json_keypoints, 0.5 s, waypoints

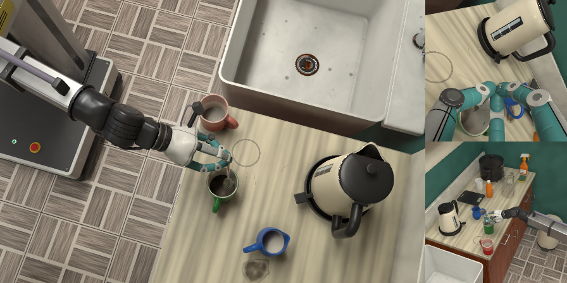R 189 887 177, -6 87 -50, 88 28 39, 0, tips 0 -9 147, 6 5 146, -6 5 146. Camera 378 922 1074, -24 -8 -97, -28 96 -1
{"arm": {"points": [196.8, 782.8, 236.3, 180.5, 883.9, 172.9, 198.0, 889.6, 180.6], "thumb": [0.0, -8.7, 146.9], "index": [6.1, 4.9, 146.0], "middle": [-5.7, 4.5, 145.6]}}

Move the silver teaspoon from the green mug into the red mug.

{"arm": {"points": [196.7, 784.0, 292.4, 180.5, 883.8, 227.0, 198.0, 889.6, 234.6], "thumb": [0.0, 3.3, 139.9], "index": [-4.8, -3.2, 138.2], "middle": [5.8, -3.2, 138.3]}}
